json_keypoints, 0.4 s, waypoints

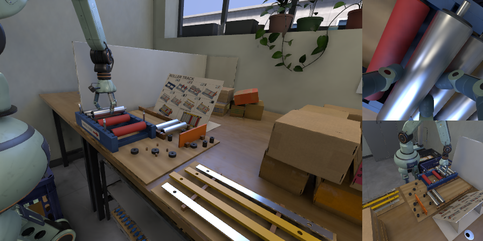R 370 208 850, -1 -7 -100, 1 100 -7, 35, tips 0 -33 147, 16 15 143, -16 15 143. Base. Camera 15 -581 1108, 71 62 -34, 67 -74 6
{"arm": {"points": [370.4, 217.3, 969.3, 369.6, 180.8, 851.7, 370.0, 235.9, 847.5], "thumb": [0.0, -33.4, 146.7], "index": [16.0, 14.8, 143.3], "middle": [-15.8, 14.8, 143.3]}, "base": [0.0, 0.0, 0.000]}

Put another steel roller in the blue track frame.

{"arm": {"points": [373.8, 217.5, 965.7, 370.0, 188.0, 847.7, 370.2, 228.3, 844.5], "thumb": [0.0, -16.9, 141.5], "index": [10.2, 5.9, 139.8], "middle": [-10.1, 5.8, 139.8]}, "base": [0.1, 0.0, 0.000]}
